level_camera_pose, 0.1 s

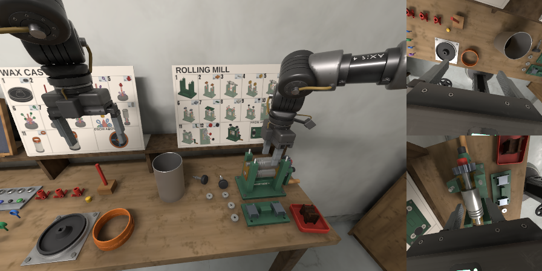R 232 336 414, 0 100 0, 10 0 -99, 52. L -268 206 322, 0 100 0, 100 0 10, 110. Base. Camera 498, 0 52 85, 100 0 0
R558584354500600500510500401052 L433552330500600500600500510110 B500500500

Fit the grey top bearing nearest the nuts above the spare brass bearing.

R552575346500600500511500401052 L433551330
